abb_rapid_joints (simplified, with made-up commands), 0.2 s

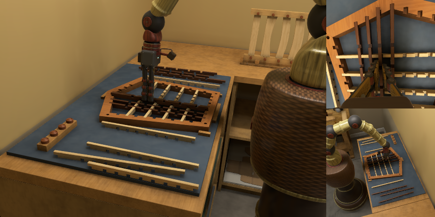R joints 2 25 37 86 12 32 -16, 598 12 61, -1 11 -99, 6 -99 -11, 9. Torso joints 249. Base. Camera 181 1062 537, 29 -86 -42, -94 -34 4
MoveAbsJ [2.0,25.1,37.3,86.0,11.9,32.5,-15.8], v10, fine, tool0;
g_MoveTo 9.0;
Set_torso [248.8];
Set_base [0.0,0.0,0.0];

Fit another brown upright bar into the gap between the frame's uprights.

MoveAbsJ [1.9,25.7,37.3,85.5,12.0,32.3,-15.9], v20, fine, tool0;
g_MoveTo 0.1;
Set_base [0.0,0.1,0.0];
